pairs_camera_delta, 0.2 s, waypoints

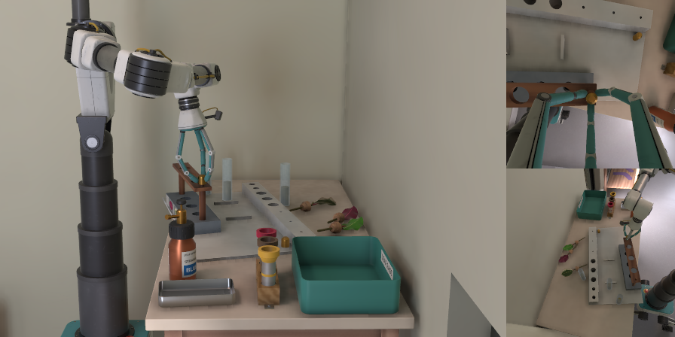R -148 27 2152, 16 98 15, -19 18 -97, 19, tips 0 -14 199, 15 8 199, -14 9 199. Base. Camera 705, 0 -97 -24

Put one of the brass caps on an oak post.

position x=+0 y=-2 z=+0 grip=+2 thumb thumb_x=+0 thumb_y=-1 thumb_z=+0 index index_x=+1 index_y=+1 index_z=+0 middle middle_x=-1 middle_y=+1 middle_z=+0 | base forward=+0 left=+0 turn_left=+0.0
